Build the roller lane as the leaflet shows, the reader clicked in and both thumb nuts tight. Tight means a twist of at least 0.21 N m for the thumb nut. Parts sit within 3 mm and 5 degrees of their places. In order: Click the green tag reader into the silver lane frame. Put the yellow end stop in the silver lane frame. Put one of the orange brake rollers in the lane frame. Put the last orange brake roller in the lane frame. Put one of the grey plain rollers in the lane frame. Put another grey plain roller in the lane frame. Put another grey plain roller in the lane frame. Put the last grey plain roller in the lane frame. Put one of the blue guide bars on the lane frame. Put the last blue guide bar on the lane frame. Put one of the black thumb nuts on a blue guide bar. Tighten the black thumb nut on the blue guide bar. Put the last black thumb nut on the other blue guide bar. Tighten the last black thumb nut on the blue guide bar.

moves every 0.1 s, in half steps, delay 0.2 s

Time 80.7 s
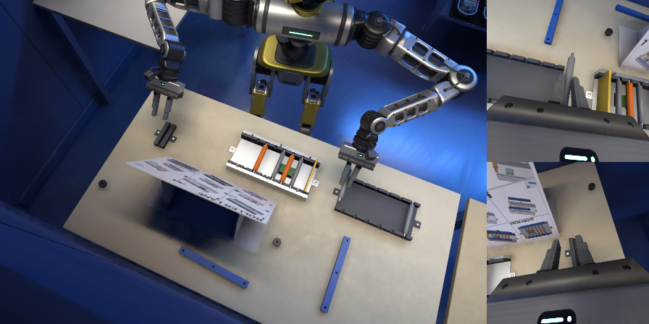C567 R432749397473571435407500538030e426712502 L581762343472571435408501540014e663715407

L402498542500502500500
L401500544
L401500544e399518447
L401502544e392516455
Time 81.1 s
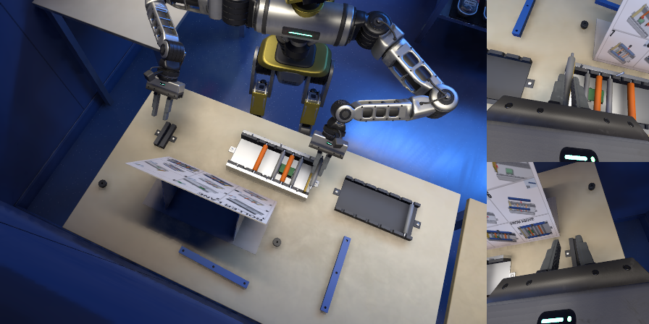C567 R432749397473571435407500538030e426713502 L559762353472571435408501540014e646719392

L404506543e388516466
L406516542e392520477
L424534534
L448550524
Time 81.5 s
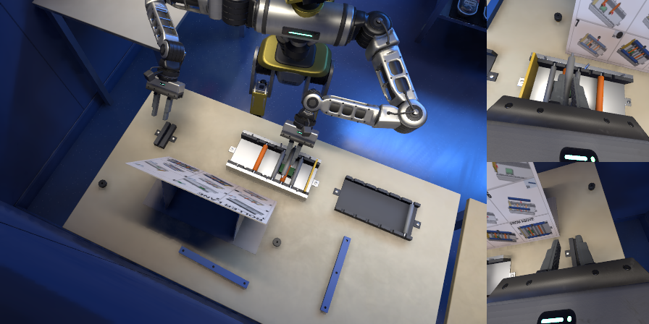C567 R432749397473571435408500538030e426713502 L540762362472571435409501540014e623724382

L473548512
L493536505
L502520501
L501506498
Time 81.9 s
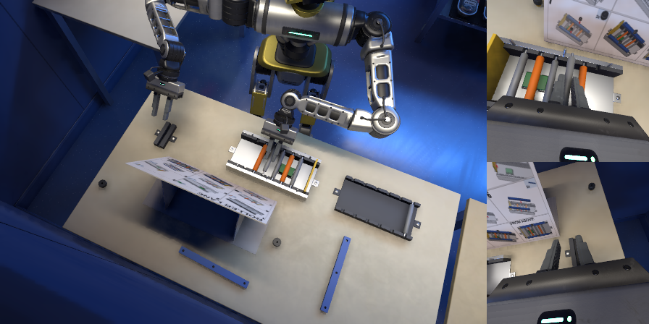C567 R432749397473571435407500538030e426713502 L525771368472571435408501540014e608730382

hold
hold
hold
hold
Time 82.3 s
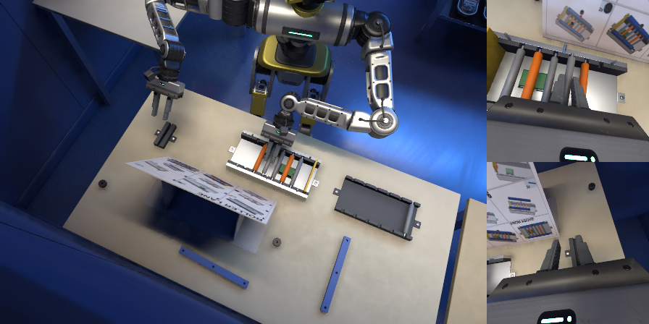C567 R432749397473571434407500538030e426713502 L525774368472571435409501540014e609731382

L500502500499498502500
L500504500
L502508501
L500510500
L500510500
L499510502
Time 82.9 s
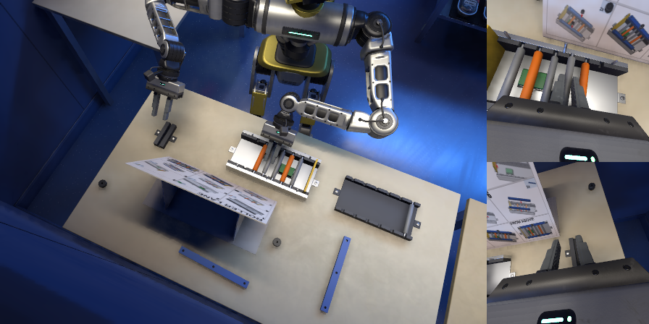C567 R432749397473571435407500538030e426713503 L525775369472570435408500540014e609732383

L500512500
L500510500
L500506500
hold
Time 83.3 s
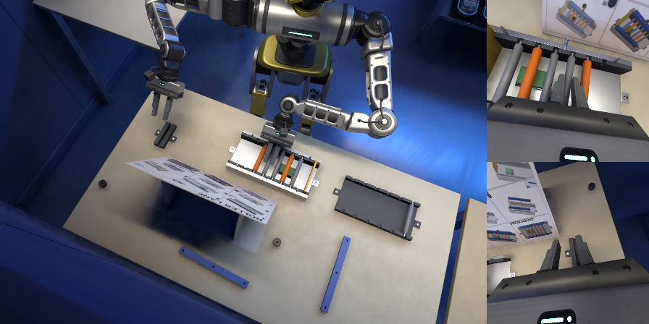C567 R432749397473571435407500538030e426713503 L525778369472570435408500540014e609734383

hold
L500500500
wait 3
L500500500500500500514
L500502500500500500509
L500504500
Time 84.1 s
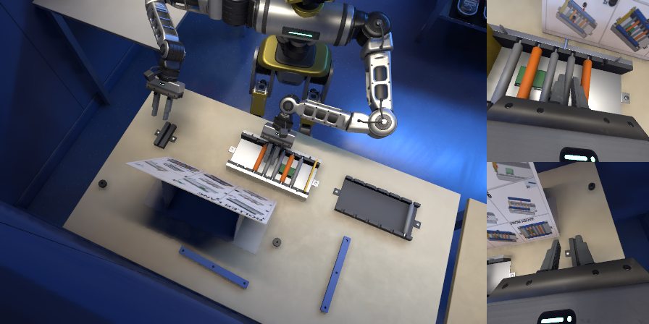C567 R432749397473571435407500538030e426713503 L525778369472570435408500540014e609734383

hold
hold
hold
L500480500
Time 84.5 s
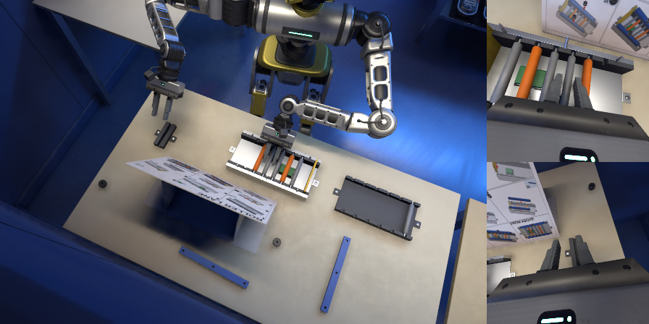C567 R432749397473571435407500538030e426713502 L525778369472571435408500540023e609734383

L505460498
L529448489
L554446477
L577460467
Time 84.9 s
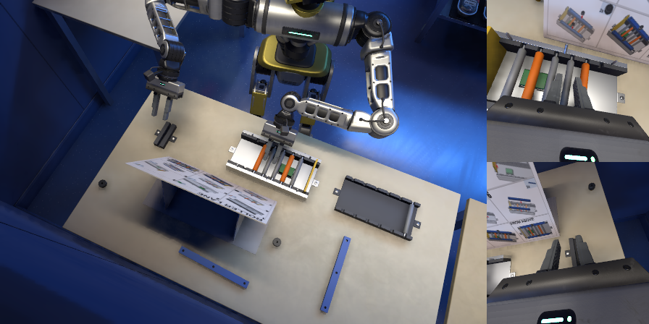C567 R432749397473571434407500538030e426713502 L525774369472570435408500540023e609732382

L591478463e602468517
L595490459
L597496460500500500503
L597498460
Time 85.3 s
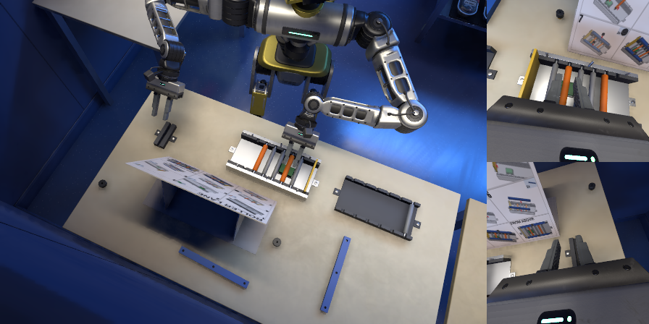C567 R432749397473571434407500538030e426713503 L541765362472570435408500540023e627725384

L597500460e592474557
L597502460e583472561
L597500460e576472565
L597500460
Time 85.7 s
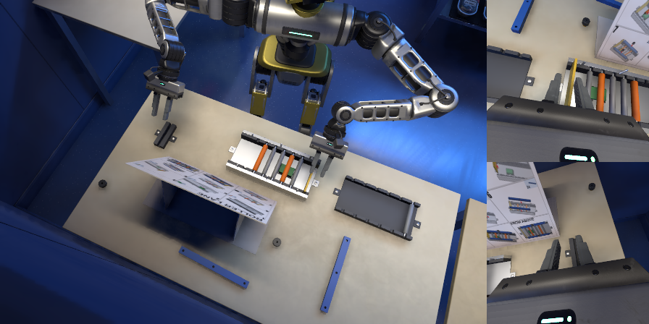C567 R432749397473571434407500538030e426713503 L565764352472570435408500540026e650720395

L597500460
L597500460
L597500460
L595500459
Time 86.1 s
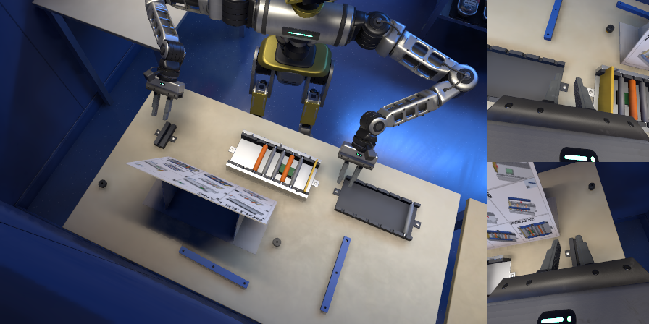C567 R432749397473571434407500538030e426713503 L587765343472570435408500540026e665715409

L597500460501500498503
L596500461
L596498461
L597500460
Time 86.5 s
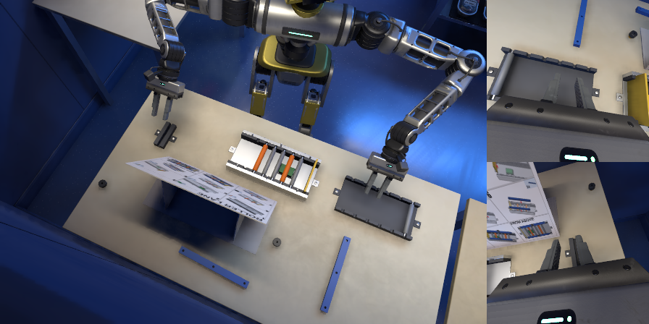C567 R432749397473571434407500538030e426713503 L606765335472571435408500540029e672712420

L597502460
L592504461
L584508466
L555522478
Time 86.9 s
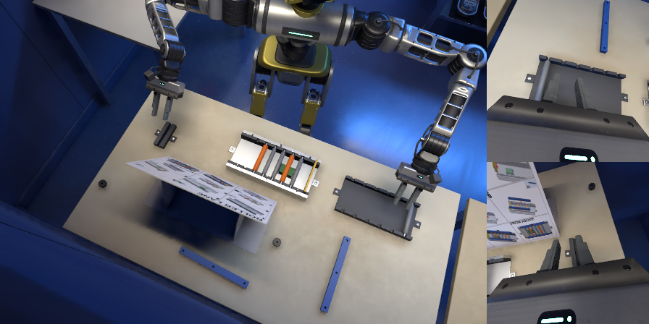C567 R432749397473571434407500538030e426713503 L630765325472571435408500540029e674711425

L524530490
L506522497
hold
hold
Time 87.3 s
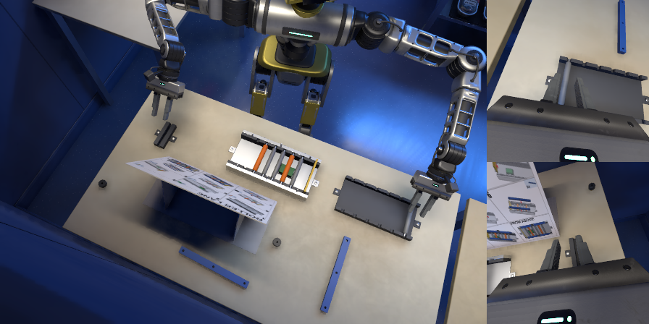C567 R432749397473571435407500538030e426713503 L640769321472571435408500540029e673712424

hold
L495512493500502500500e497496489
L493528487
L494536485499502502500
L496540491
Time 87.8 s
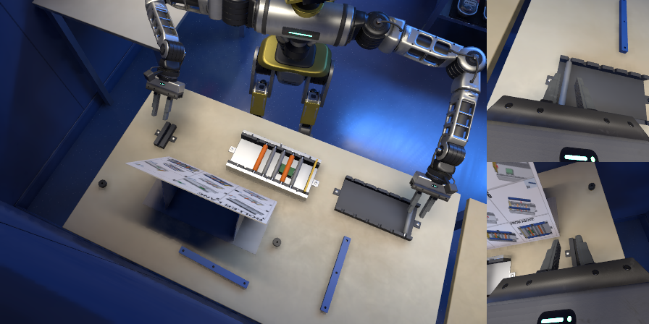C567 R432749397473571434407500538030e426713502 L641770320472571435408500540029e673712423

L497534496
L498524499
L500512500
hold
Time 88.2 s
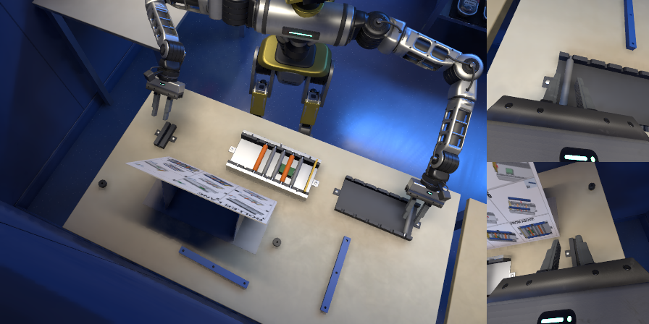C567 R432749397473571435407500538030e426713502 L639778318470570435409500541029e671714419

hold
L500500500500500500471
hold
hold
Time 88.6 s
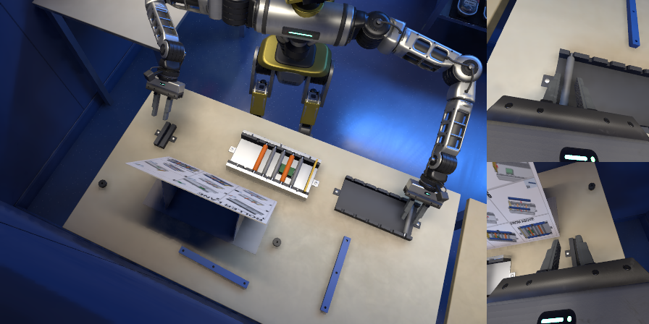C567 R432749397473571435407500538030e426713502 L639780318471570435409500541029e670714418

hold
hold
hold
L500484500
L497466501
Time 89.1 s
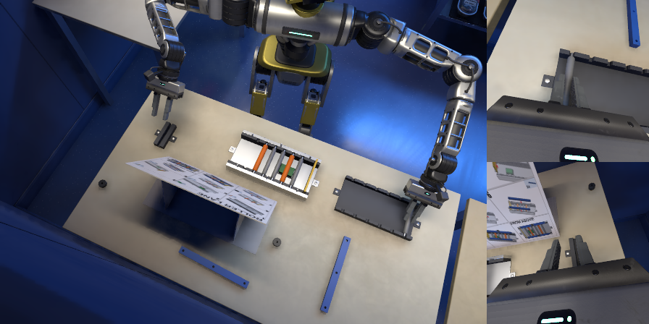C567 R432749397473571435407500538030e426713502 L639780318471570435409500541014e670714418

L487448507
L473440512
L444448524
L419462536
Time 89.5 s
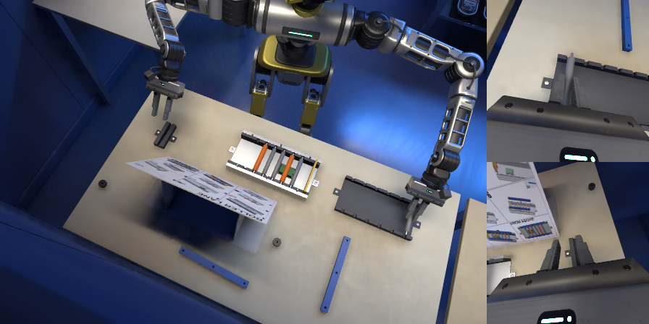C567 R432749397473571435407500538030e426713503 L638774318471570435409500541014e671712420

L406478542
L402490542500500500500
L402498542
L401500544
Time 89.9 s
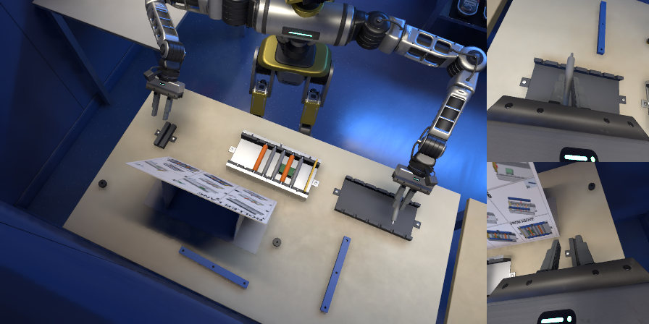C567 R432749397473571435407500538030e426713503 L622765326471570435409500541014e673711423

L401500544e482504465
L401500544
L402500542
L402502542
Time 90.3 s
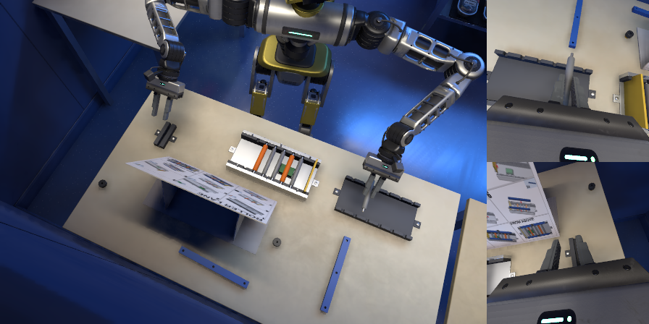C567 R432749397473571435407500538030e426713502 L603765334471570435409500541014e670712417

L401502544
L401500544e440518435
L401500544e433516434
L402500542e424516435
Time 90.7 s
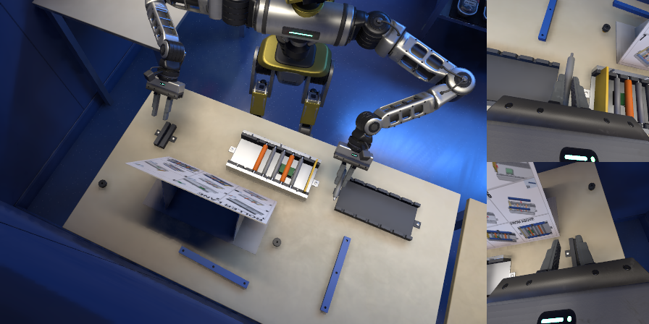C567 R432749397473571435407500538030e426713502 L578765345471570435409500541014e661716405

L404500543
L403500545
L401500544
L401500544e390518460
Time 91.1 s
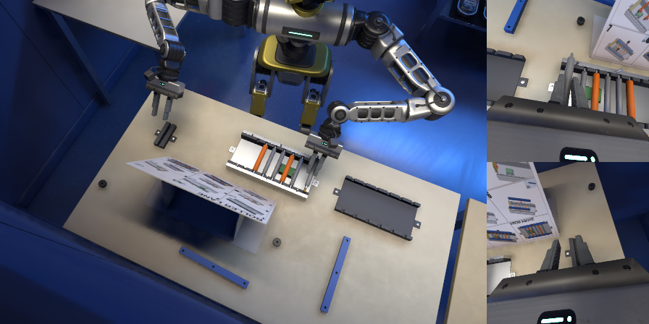C567 R432749397473571435407500538030e426713502 L556765355471570435409500541014e644720391

L402500542e389514469
L402500542e388514480
L403504545e386518492
L405508544e393516501
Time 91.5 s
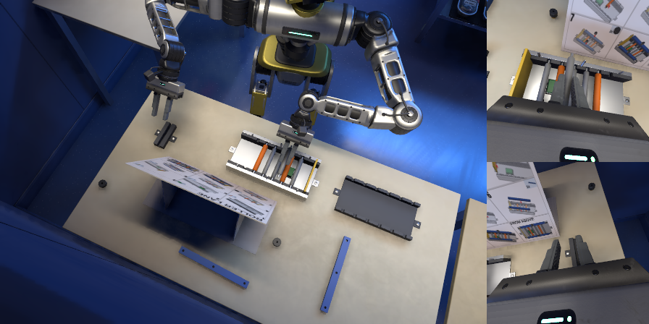C567 R432749397473571435408500538030e426713502 L537765363471570435409500541014e620725382

L418522537e408516509
L436536529e431508510
L466538516499502502500e460496506
L491532504e487498502
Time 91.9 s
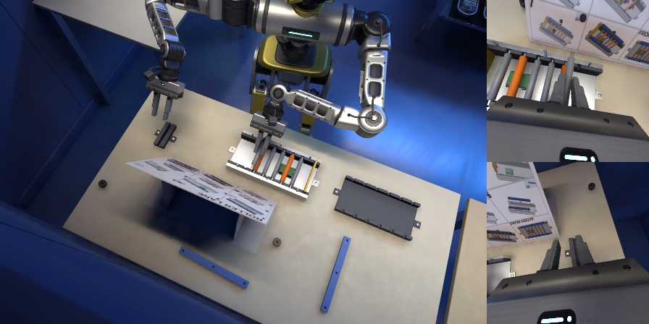C567 R432749397473571435407500538030e426713502 L513767374471571435409500541014e596728382

L500518500
L500506500
hold
hold
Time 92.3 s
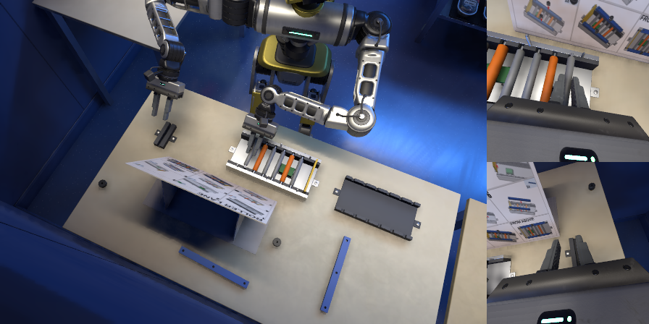C567 R433749397473571435407500538030e426713502 L509774376470570435409500542014e591728382

hold
L503502499
hold
L500504500
L500508500
L500510500
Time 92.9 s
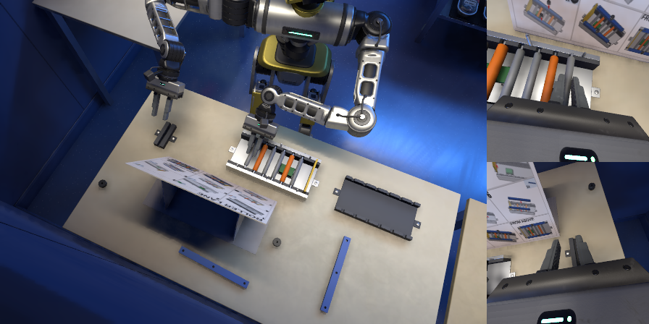C567 R432749397473571435407500538030e426713503 L509774375470570435409500542014e591729382

L500510500
L500510500
L500512500
L500510500
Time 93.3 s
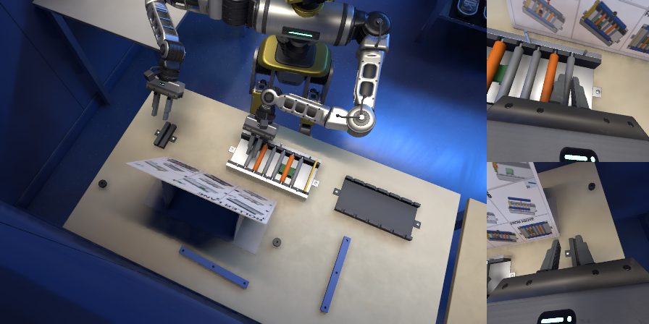C567 R432749397473571435407500538030e426713503 L509776375470570435409500542014e591730383

L500508500
hold
L500500500
hold
hold
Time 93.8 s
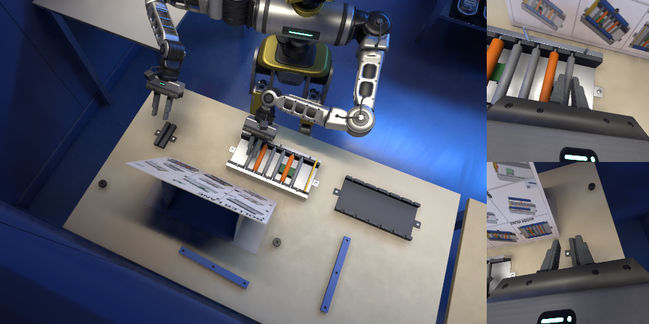C567 R433749398473571434407500538030e426713503 L509778375470570435409500542014e591730383

hold
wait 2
L500500500500500500515
L500500500500500500509
hold
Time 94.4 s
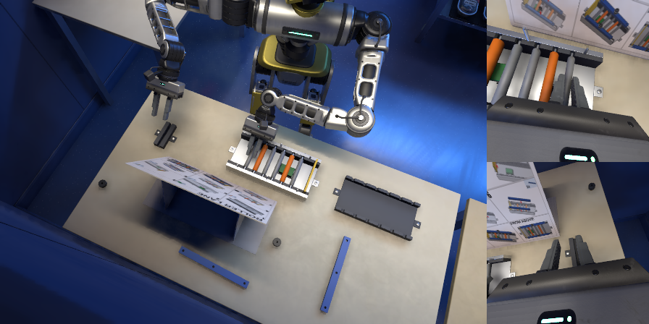C567 R432749397473571435407500538030e426713503 L509778375470570435409500542014e591730383

hold
hold
hold
L501480498
L504458493
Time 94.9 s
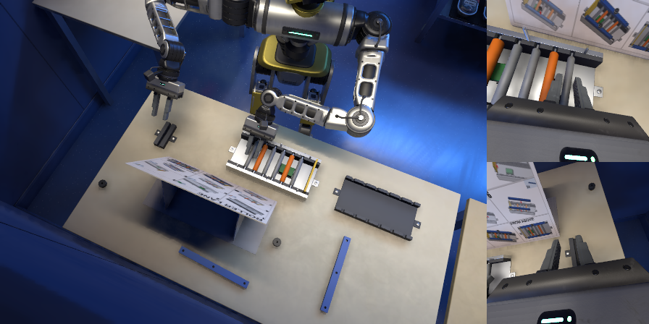C567 R432749397473571434407500538030e426713503 L509778376470570435409500542023e591730383

L521448475
L538450452500500500503
L553464433
L561480422
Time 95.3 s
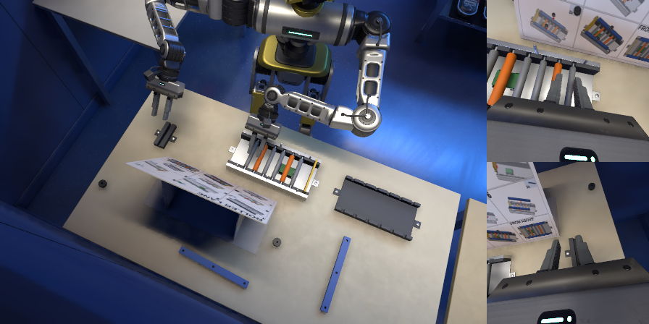C567 R432749397473571434407500538030e426713503 L511770373470570435409500542023e594726381

L566492417
L566498417500498500503
L566500417e573484508
L564500416e563480509
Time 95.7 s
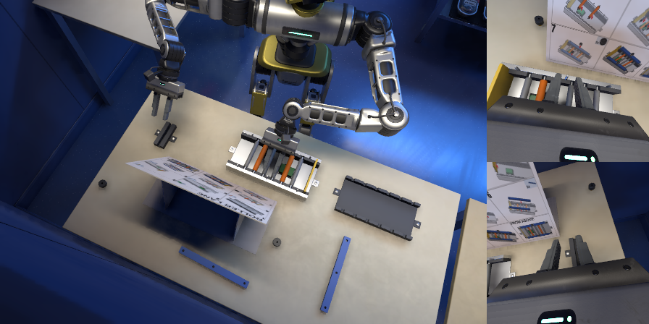C567 R432749397473571434407500538030e426713503 L526765354470570435409500541029e611722380

L566500417
L566500417500500500503
L567498416
L566498417
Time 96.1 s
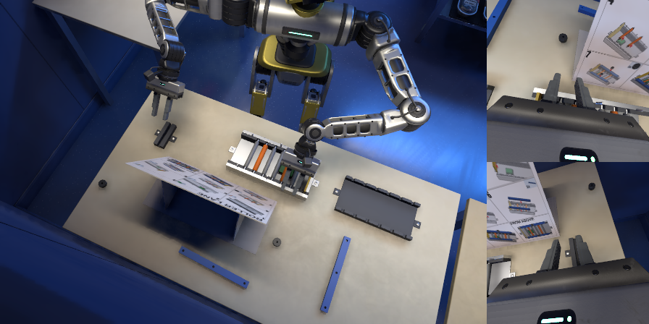C567 R432749397473571434407500538030e426713503 L540765336471570435409500541032e626718382

L566500417
L566500417501500498504e518484505
L566500417
L564498416
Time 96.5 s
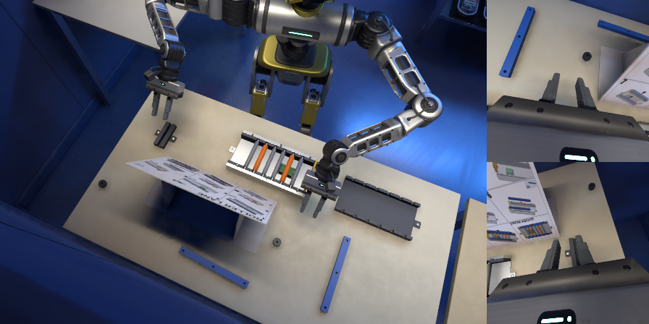C567 R432749397473571434407500538030e426713503 L555765317471570435409500541036e634717385

L566502417
L565502419
L561510422
L554518429500500500503
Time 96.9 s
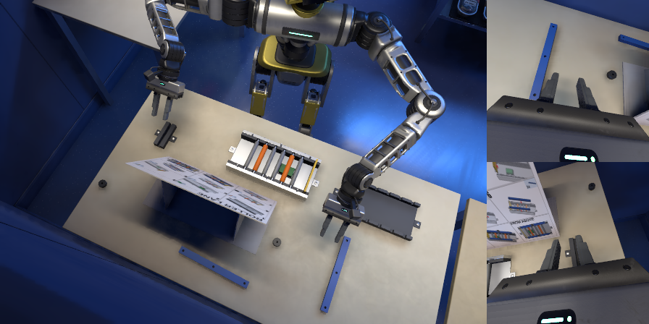C567 R432749397473571434407500538030e426713503 L570765298471571436409500541036e635715385

L535530457
L513536484
L502524496
hold
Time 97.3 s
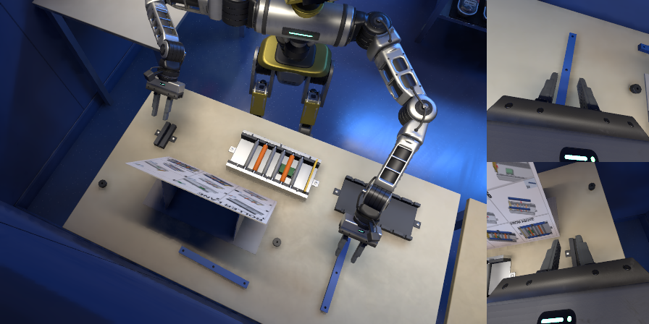C567 R432749397473571435407500538030e426713502 L579769286471571436409500541039e630718383

hold
hold
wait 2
L498514495
L495528488
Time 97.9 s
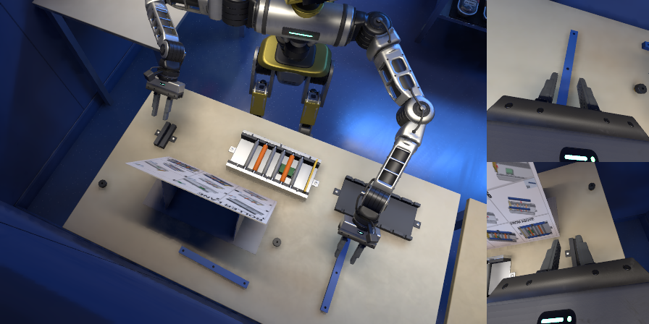C567 R432749397473571435407500538030e426713502 L579772286471571435409500541039e629719383

L493538487
L494538490
L497532494
L499522497
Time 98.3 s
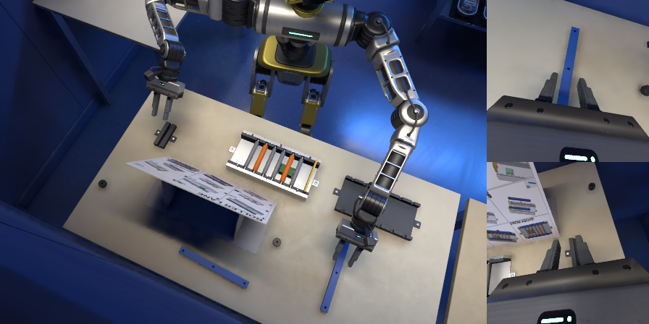C567 R432749397473571435407500538030e426713502 L579777284471571436409500541039e625722383

L500512500
hold
hold
L500500500500500500461
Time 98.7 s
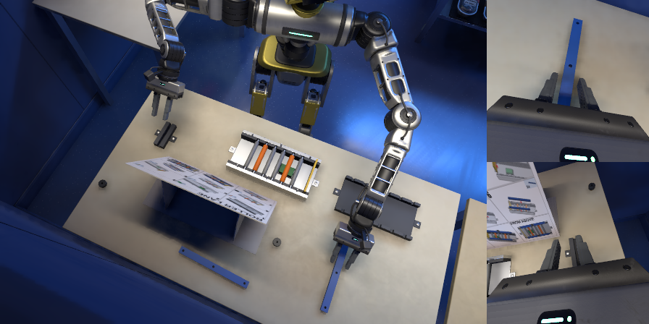C567 R432749397473571435407500538030e426713502 L578782283471571436409500541039e622725382

hold
hold
hold
L500496500
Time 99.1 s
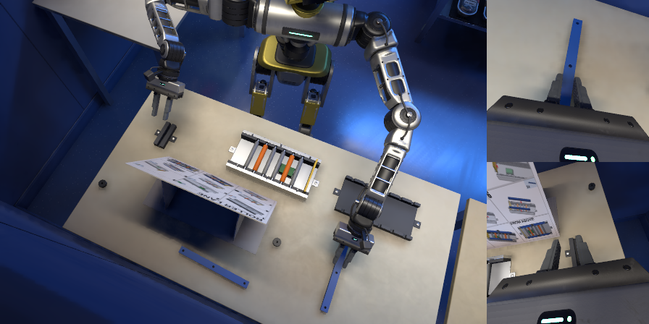C567 R432749397473571435407500538030e426713502 L578782283471571436409500541021e622725382

L500484500
L500468500
L501448507
L501436519500502500500
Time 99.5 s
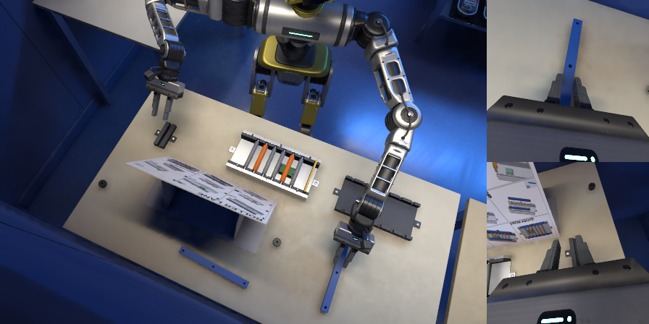C567 R432749397473571435407500538030e426713502 L578781283471571436409500541021e623725382

L500434538500508500500
L497442560500516500500e569464524
L495460572500526500500e569470528
L493478576502534501500e561488531
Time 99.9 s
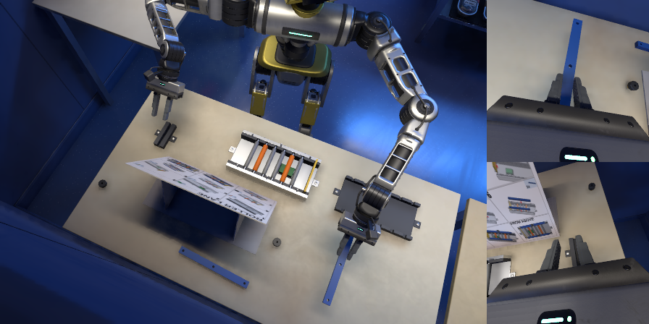C567 R432749397473571434407500538030e426713502 L578768287470571436410500543021e631718384

L492490578502538501500e553502531
L493496580500538500500e552504535
L493500580500538500500e547500535
L490500581502538501500
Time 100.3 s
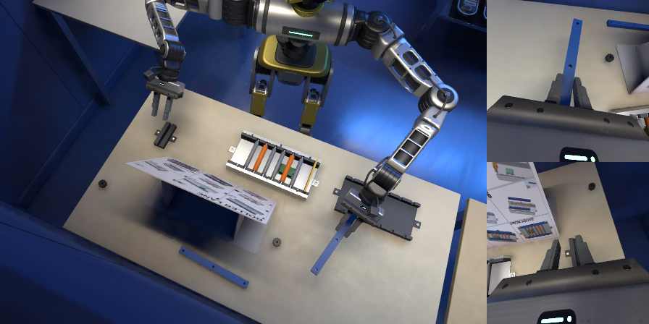C567 R432749397473571435407500538030e426713503 L577761306454571446424500565021e645714391

L486500579502538501500
L482502579500538500500
L479502580500538500500
L476500578502538501500
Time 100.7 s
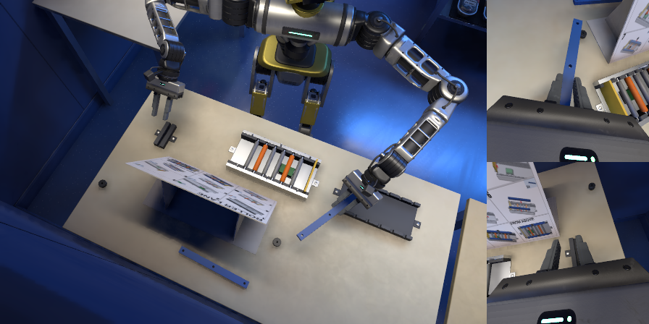C567 R432749397473571435407500538030e426713503 L575761324441571462446500584021e654714398

L471500578502538501500
L468500576499538502500
L462502573499538502500
L462500570502538501500
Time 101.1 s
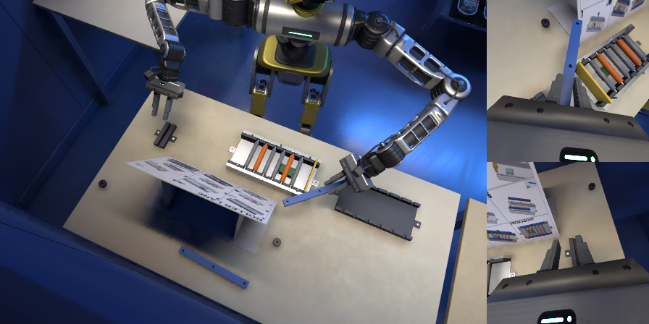C567 R432749397473571434407500538030e426713503 L570761339433571478468500595021e658716401

L458500568503536499500
L455500566500536500500
L453500565500536500500
L453500565500538500500e472502476
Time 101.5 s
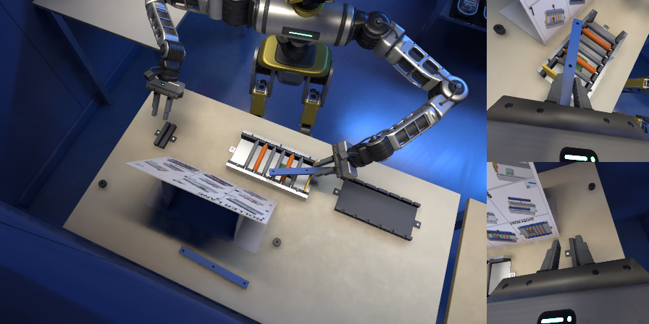C567 R432749397473571435407500538030e426713502 L560762357430571500500500600021e657717400

L454500564500538500500
L455500562500534500500
L454504559502528501500
L460508553502520501500
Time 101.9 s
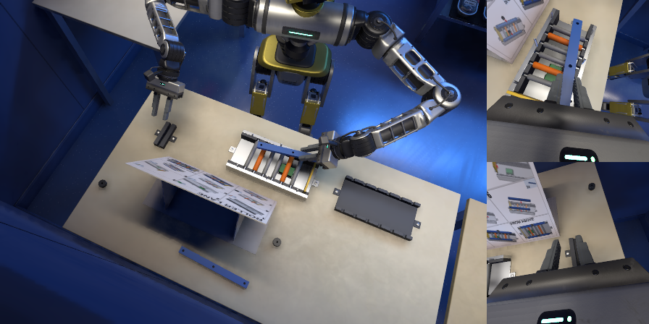C567 R432749397473571435407500538030e426713502 L549762371433571520529500596021e651718395

L475516534500510500500
L488520514
L495516504
L500506500
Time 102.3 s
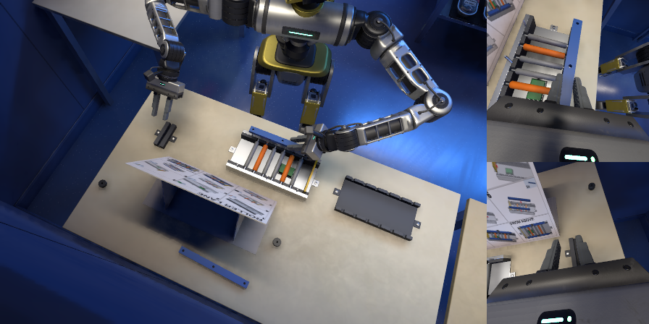C567 R432749397473571435407500538030e426713503 L542764381436571529541500591021e645721391

hold
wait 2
L501500498501500503500
L502500496
hold
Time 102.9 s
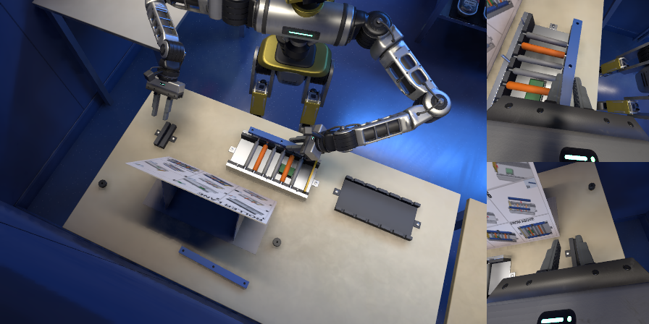C567 R432749397473571435407500538030e426713503 L542766381436571528540500591021e644722391

hold
hold
L500502500
hold
L500502500
